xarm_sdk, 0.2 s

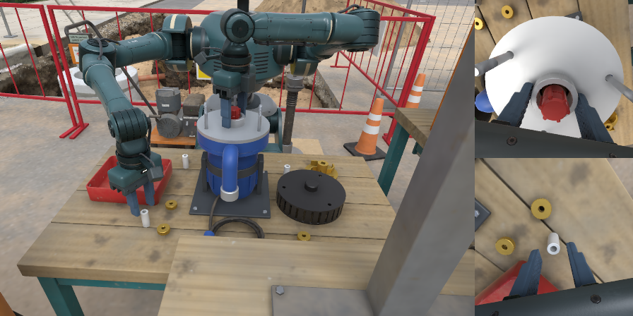R 579 -208 784, 0 -1 -100, 87 -50 1, 35. L 435 -4 950, 0 -1 -100, -87 50 0, 56. Base. Camera 1110 24 1260, -85 -2 -53, -4 100 3
right.set_servo_cartesian([579.0, -208.1, 783.7, 179.7, 0.2, 60.1])
right.set_gripper_position(268)
left.set_servo_cartesian([434.5, -4.2, 950.5, -179.8, -0.3, -120.0])
left.set_gripper_position(435)
base.move(0.0, 0.0, 0.0)

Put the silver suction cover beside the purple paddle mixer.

right.set_servo_cartesian([578.7, -208.1, 805.3, 179.8, 0.3, 60.1])
left.set_servo_cartesian([434.5, -4.3, 950.0, -179.9, -0.4, -119.9])
left.set_gripper_position(144)
base.move(-0.1, 0.0, 0.0)
